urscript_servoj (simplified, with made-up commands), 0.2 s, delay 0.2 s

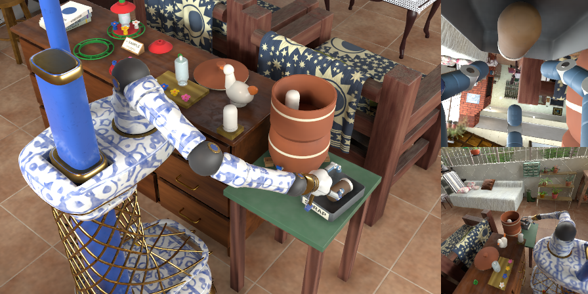R joints 98 108 62 67 -12 17 -165, 491 -484 98, 85 -8 -52, 27 91 31, 63, tips 0 -39 147, 34 20 146, -34 20 147. Torso joints 583. Base. Camera -713 -1103 1412, 54 52 -66, 68 -73 -1
servoj([1.7185, 1.8835, 1.0892, 1.1682, -0.2053, 0.2941, -2.8723])
rq_move(142)
set_thumb([0.000, -0.039, 0.147])
set_index([0.034, 0.020, 0.146])
set_middle([-0.034, 0.020, 0.147])
set_torso([0.583])
set_base([0.000, 0.000, 0.0000])

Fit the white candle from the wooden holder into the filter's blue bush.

servoj([1.7565, 1.5215, 0.9466, 1.5090, -0.3706, 0.2777, -2.6428])
rq_move(144)
set_torso([0.582])
